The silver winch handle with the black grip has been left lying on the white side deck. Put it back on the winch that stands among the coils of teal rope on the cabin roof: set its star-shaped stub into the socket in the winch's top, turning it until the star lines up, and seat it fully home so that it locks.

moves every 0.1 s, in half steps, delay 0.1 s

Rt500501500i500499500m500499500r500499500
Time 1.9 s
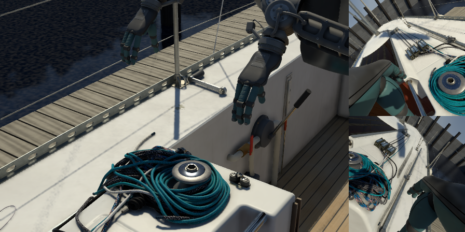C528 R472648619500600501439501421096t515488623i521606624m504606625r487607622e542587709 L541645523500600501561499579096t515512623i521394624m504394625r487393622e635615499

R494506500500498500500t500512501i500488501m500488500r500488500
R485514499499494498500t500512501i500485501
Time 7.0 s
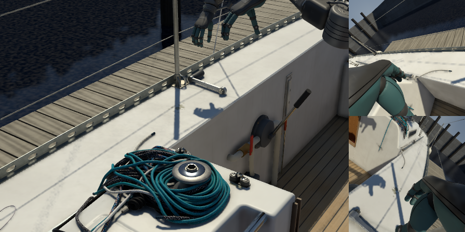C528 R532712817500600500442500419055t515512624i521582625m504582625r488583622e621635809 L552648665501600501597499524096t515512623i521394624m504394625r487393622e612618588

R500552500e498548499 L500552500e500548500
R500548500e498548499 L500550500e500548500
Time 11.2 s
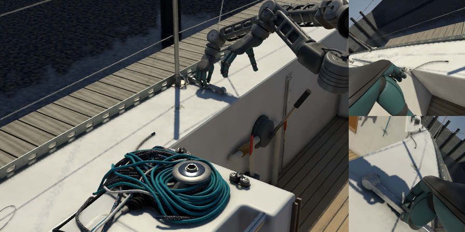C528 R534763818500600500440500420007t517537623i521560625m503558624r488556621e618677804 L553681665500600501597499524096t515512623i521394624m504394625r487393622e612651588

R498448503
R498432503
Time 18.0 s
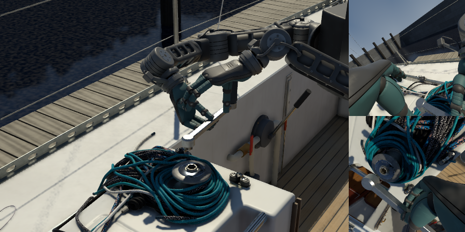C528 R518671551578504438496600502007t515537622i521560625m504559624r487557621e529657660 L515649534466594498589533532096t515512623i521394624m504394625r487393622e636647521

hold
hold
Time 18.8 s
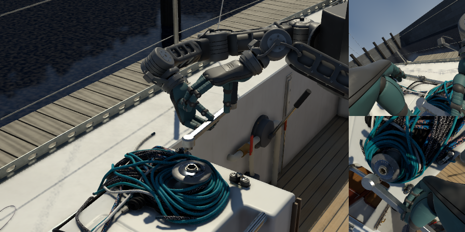C528 R519671553578504438496600502007t515537622i521560625m504559624r487557621e529657660 L516650536466594498589533532096t515512623i521394624m504394625r487393622e636647522

Lt558435481i504473484m500477494r498484493
Lt539416461i504471478m500466485r496470483
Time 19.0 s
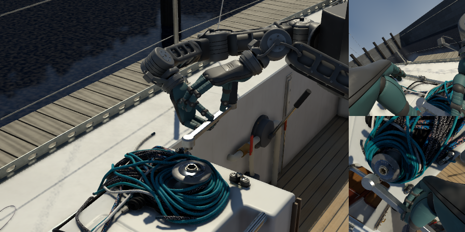C528 R519671553578504438496600502007t515537622i521560625m504559624r487557621e529657660 L516650535466594498589533532096t536500625i522388621m504388625r487392621e636647522

Lt499421454i503482484m500473484
Lt479449470m500480485r497482485
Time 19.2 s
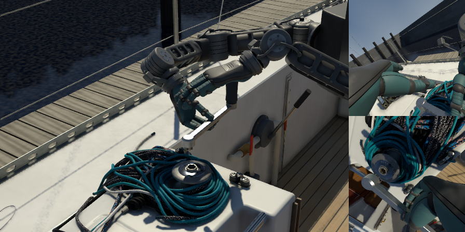C528 R519671553578504438496600502007t515537622i521560625m504559624r487557621e529657660 L516650536466594498589533532066t579448605i525367608m504367618r485374614e636647522

Lt482478488i501498498r499491491
Lt494498501i497509508m500502502r499495495
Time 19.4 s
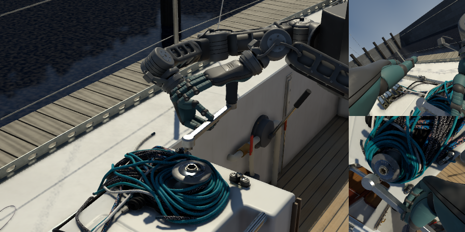C528 R519671553578504438496600502007t515537622i521560625m504559624r487557621e529657660 L516650535466594498589533532038t572410582i526360601m504354609r484363605e636647522

Lt496512509i491536524m500542522r500518514
Lt489526513i490567526m500589509r503565520
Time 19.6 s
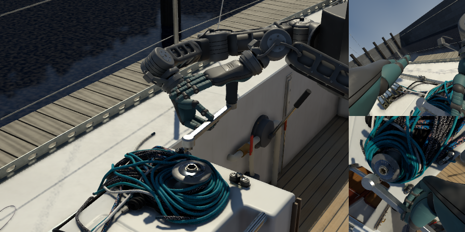C528 R519671553578504438496600502007t515537622i521560625m504559624r487557621e529657660 L516650536466594498589533532029t560399576i526362603m504349605r483356598e636647522

Lt478537508i495576513m502594469r507595488
Lt468543495m503558450r507575452
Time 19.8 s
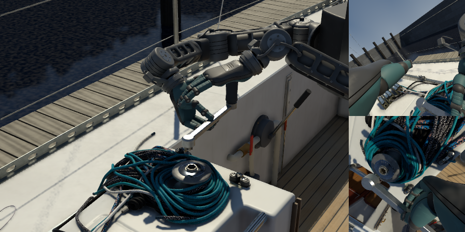C528 R519671553578504438496600502007t515537622i521560625m504559624r487557621e529657660 L516650536466594498589533532000t555411586i517397624m503399626r483385617e636647522

Lt477530494m502518464r505533454
Lt487515494r501506479
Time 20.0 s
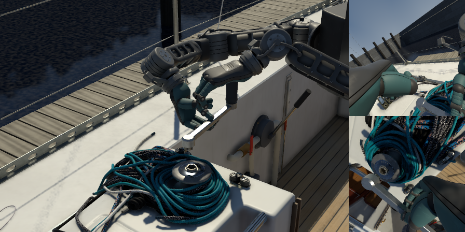C528 R519671553578504438496600502007t515537622i521560625m504559624r487557621e529657660 L516650536466594498589533532000t536437587i516443627m506454588r489455591e636647522

Lt496505498i500503499m500500496r500501493
Lt497504498i500502500r500500495
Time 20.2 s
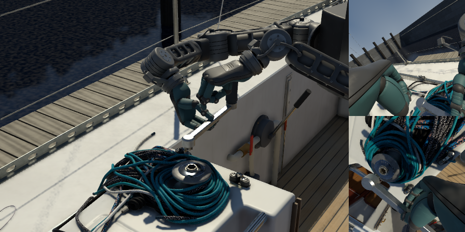C528 R519671553578504438496600502007t515537622i521560625m504559624r487557621e529657660 L516650536466594498589533532000t524452582i517448625m506457576r490460571e636647522

R501504497 L497504499m500500499
R503512493500498500500 L495510496i500503499
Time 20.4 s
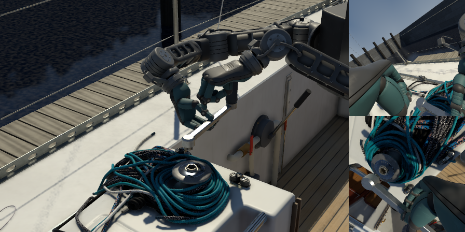C528 R519671553578504438496600502007t515537622i521560625m504559624r487557621e529657660 L516650535466594498589533532000t523454581i517449625m506456575r490460567e636647522

R504524488 L491522494
R505532485501496502500 L488532491
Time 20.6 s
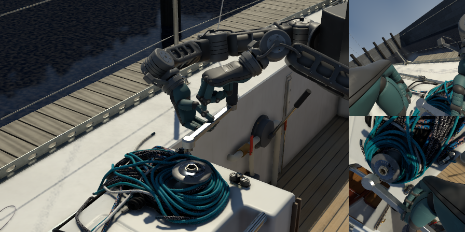C528 R519672552578504438496600502007t515537622i521560625m504559624r487557621e529657660 L515651535466594498589533532000t521456580i517451625m506456574r490460566e636647522

R504534488 L485538490
R503530493t504542473i498468482 L484538489i500501500
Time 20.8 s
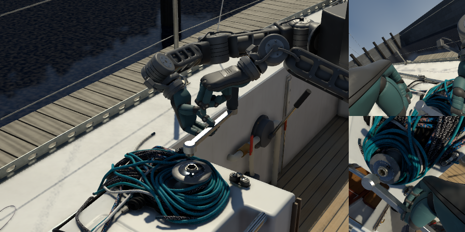C528 R519676551579505439496600502007t515537622i521560625m504559624r487557621e529658658 L514654534466594498589533532000t521456580i517452624m506456574r490460566e635649522

R501526497 L484540489
R500520500 L484540489i500499500
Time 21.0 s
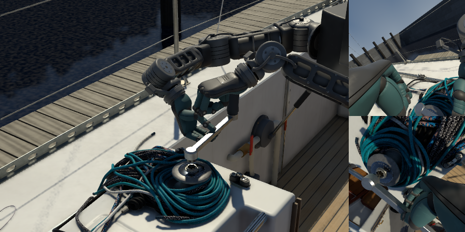C528 R520679550579505439495600502007t515537622i521560625m504559624r487557621e530660657 L513658533466594498589533532000t521456580i517452624m506456574r490460566e635651522

R500514500 L484538489500498500500i500499500
R500510500 L486540488
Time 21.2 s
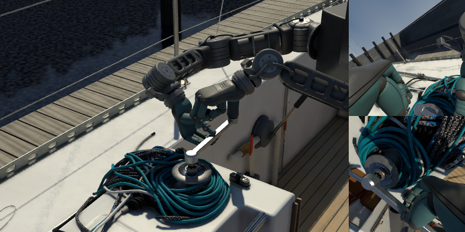C528 R520682550579505439495600502007t515537622i521560625m504559624r487557621e530661657 L511662532466594498589533532000t521456580i517453624m506456574r490460566e634653522

R500506500 L486538488i500498501
R502504499 L487536489i500498501
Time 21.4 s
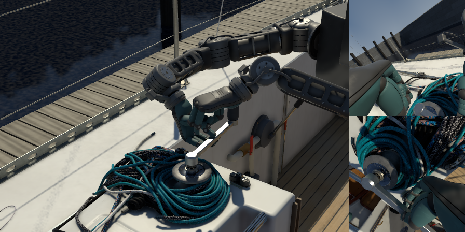C528 R520683550579505439495600502007t515537622i521560625m504559624r487557621e530662657 L510665531466594498589533533000t521456580i518454624m506456574r490460566e633655523

L489532493
R499502498 L492528495e502504499
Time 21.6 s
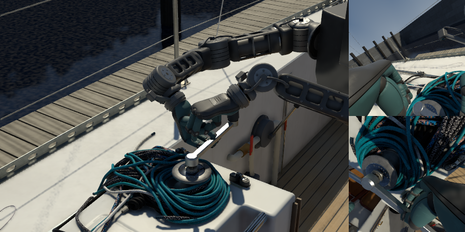C528 R520683550579505439495600502007t515537622i521560625m504559624r487557621e530662658 L508670530466594497589533533000t521456580i518453624m506456574r490460566e633657523

R497502499 L495522496e502504499
R496502500 L498516497
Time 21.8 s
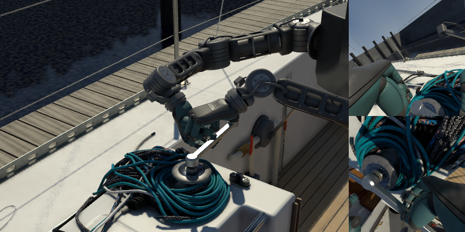C528 R520684550579505439495600502007t515537622i521560625m504559624r487557621e530662658 L507673529466594497589533533000t521456580i518452625m506456574r490460566e633658523

R499500503 L498514501
R502500503 L500514500
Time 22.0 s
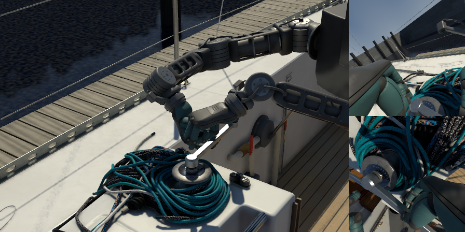C528 R520684550579505439495600502007t515537622i521560625m504559624r487557621e530662657 L507675529466594497589533533000t521456580i518452625m506456574r490460566e633658523

R500502500 L500510500
R498504497 L500506500
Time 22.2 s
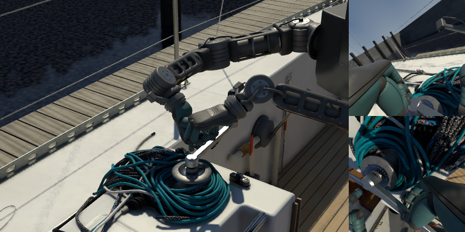C528 R520684550579505439495600502007t515537622i521560625m504559624r487557621e530663658 L507676529466594497589533533000t521456580i518452625m506456574r490460566e633659523

R498504497
hold
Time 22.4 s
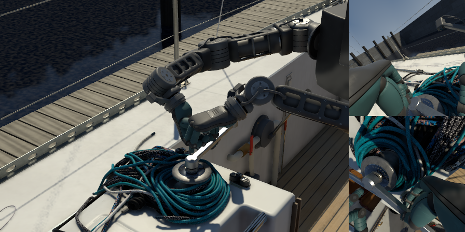C528 R520685550579505439495600502007t515537623i521560625m504558624r487557621e530663657 L507677529466594497589533533000t521456580i518452625m506456574r490460566e633660523

R498502501
hold
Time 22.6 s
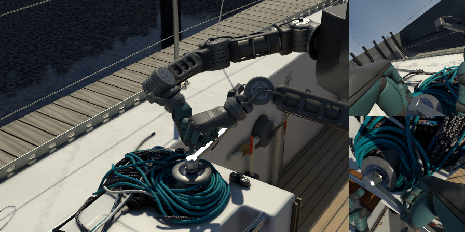C528 R520685550579505439495600502007t515537623i521560625m504558624r487556621e530663657 L507677529466594497589533533000t521456580i518452625m506456574r490460566e633660523

L500502500
L502510499
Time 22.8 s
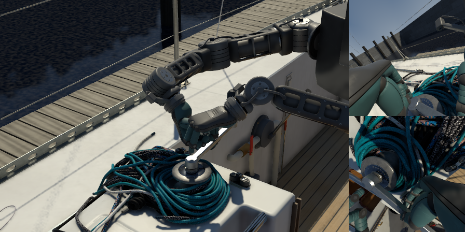C528 R520685550579505439495600503007t515537623i521560625m504558624r487556621e530663657 L507677529466594497589533533000t521456580i518452625m506456574r490460566e633660523

L502520499
L502524499
